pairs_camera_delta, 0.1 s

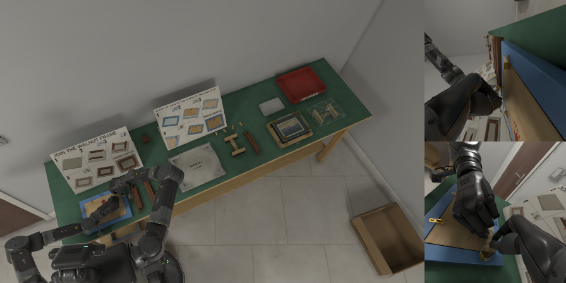R -554 297 1719, -21 51 83, -97 -2 -24, 0, tips 15 42 125, 17 52 126, 6 44 66, -10 41 59, -21 40 54. L -557 324 1702, -8 -50 86, -97 24 5, 0, tips 15 -41 124, 17 -51 125, 7 -45 63, -10 -43 56, -22 -42 51. Base. Camera 1709, 1 -46 -89

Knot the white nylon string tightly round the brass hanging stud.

R: position x=+1 y=-3 z=+1 rotation rx=+0.0 ry=+0.0 rz=+0.0 thumb thumb_x=+0 thumb_y=+9 thumb_z=-3 index index_x=+1 index_y=-8 index_z=-3 middle middle_x=+0 middle_y=+0 middle_z=-1 ring ring_x=+0 ring_y=+0 ring_z=-1 little little_x=+0 little_y=+0 little_z=+0 | L: position x=+0 y=+0 z=+0 thumb thumb_x=+2 thumb_y=-13 thumb_z=-5 index index_x=+2 index_y=+13 index_z=-5 middle middle_x=+0 middle_y=+0 middle_z=+0 ring ring_x=+0 ring_y=+0 ring_z=+0 little little_x=+1 little_y=+1 little_z=+1
